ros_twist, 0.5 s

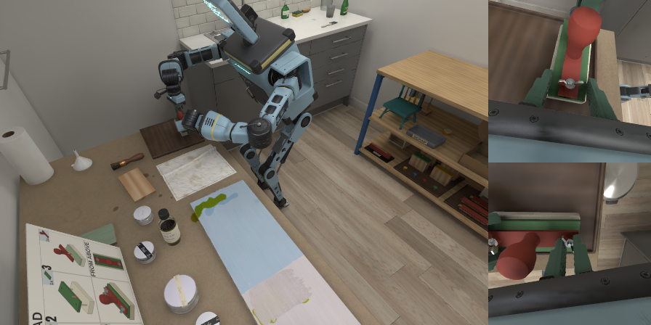R 512 -82 59, 0 0 -100, 16 -99 0, 12. L 522 24 45, -6 -76 -64, -100 8 0, 51. Base. Camera 833 1173 845, -35 -65 -68, -86 51 -4

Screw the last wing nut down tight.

right_twist: {linear: {x: -0.001, y: 0.002, z: 0.000}, angular: {x: 0.00, y: 0.00, z: -2.09}}
right_gripper: {position: 0.000}
left_twist: {linear: {x: 0.000, y: 0.000, z: 0.000}, angular: {x: 0.00, y: 0.00, z: 0.00}}
left_gripper: {position: 0.041}
cmd_vel: {linear: {x: 0.000, y: 0.000}, angular: {z: 0.000}}
